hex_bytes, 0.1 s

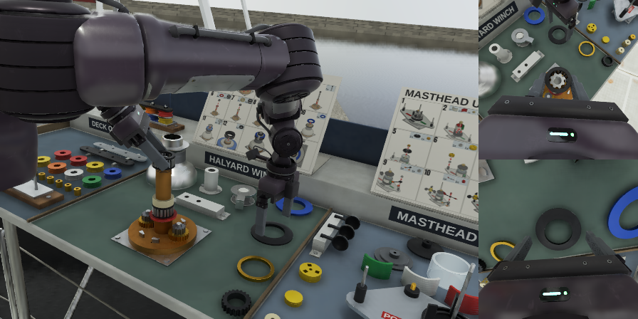R 122 463 791, -1 100 -1, 60 1 80, 110. L -138 306 748, 63 77 10, 14 2 -99, 48. Base. Camera 501, 3 37 93, 100 -8 0

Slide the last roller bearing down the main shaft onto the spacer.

8008008008008008000007AD80585F800800800AA9800800800
